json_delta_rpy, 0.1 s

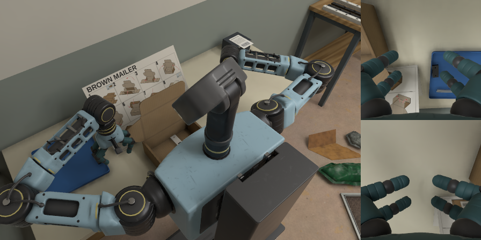R 337 -329 908, 0 0 -100, 0 100 0, 29, tips 19 -22 109, 19 23 109, -19 23 109, -19 -23 109. L 351 167 949, 0 -1 -100, 10 99 -1, 64, tips 19 40 124, 19 -40 123, -19 -40 124, -19 40 124. Base. Camera -206 296 1720, 53 -39 -75, -61 -79 -2

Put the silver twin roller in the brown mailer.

{"right": {"position": {"x": 0.0, "y": 0.3, "z": 0.1}}, "left": {"position": {"x": 12.3, "y": 10.7, "z": -6.6}, "rotation": {"roll": 0.0, "pitch": 0.0, "yaw": -0.4}, "grip": 0.57}}
